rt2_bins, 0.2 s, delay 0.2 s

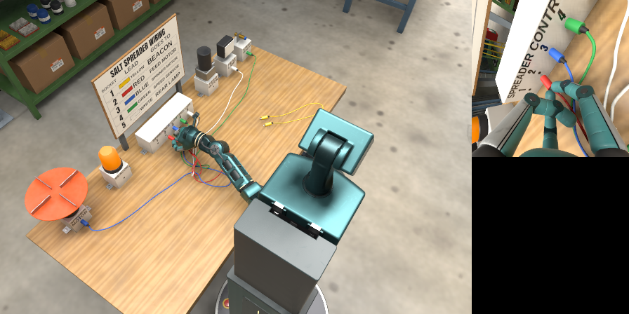R 212 650 45, -2 75 -66, 2 -66 -75, 17, tips 0 29 105, 10 6 151, -9 5 151. Base. Camera -439 -97 1320, 47 32 -83, 57 -82 0

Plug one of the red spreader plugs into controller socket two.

0 128 132 128 128 128 128 252 128 128 128 128 128 128 128 128 128 128 128 128
